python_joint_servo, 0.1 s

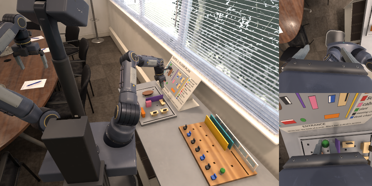R joints -4 66 -65 63 36 55 34, 574 -481 122, 4 -21 -98, -97 -23 1, 22. L joints -35 -13 -11 90 -22 110 17, 278 271 513, 0 0 -100, 0 -100 0, 110. Torso joints 544. Base. Camera -568 -225 958, 79 -5 -62, -8 -100 -2
right.servo_j([-0.071, 1.155, -1.132, 1.102, 0.622, 0.964, 0.585])
right.gripper.move(0.022)
left.servo_j([-0.605, -0.234, -0.201, 1.566, -0.393, 1.925, 0.297])
left.gripper.move(0.110)
torso.move(0.544)
base.move(0.000, 0.000, 0.000)

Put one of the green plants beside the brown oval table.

right.servo_j([-0.042, 1.256, -1.123, 0.853, 0.609, 1.081, 0.743])
right.gripper.move(0.000)
